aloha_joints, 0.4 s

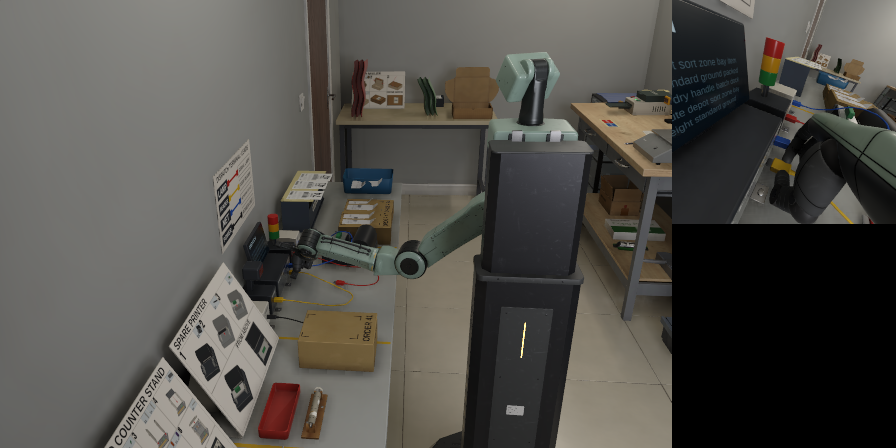R joints -79 41 58 -39 -76 88, 339 720 30, 8 32 -94, 100 -2 8, 4, tips 23 39 129, 24 70 131, 8 54 76, -13 51 67. Torso joints 576. Base. Camera -1513 278 1059, 90 14 -40, 14 -99 -3
[-1.384, 0.722, 1.019, -0.674, -1.324, 1.529, 0.04, 0.023, 0.039, 0.129, 0.024, 0.070, 0.131, 0.008, 0.054, 0.076, -0.013, 0.051, 0.067, 0.576, 0.000, 0.000, 0.000]

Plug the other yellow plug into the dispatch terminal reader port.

[-1.383, 0.715, 1.031, -0.670, -1.330, 1.522, 0.00, 0.026, 0.059, 0.118, 0.028, 0.050, 0.118, 0.008, 0.053, 0.077, -0.013, 0.051, 0.067, 0.576, 0.000, 0.000, 0.000]
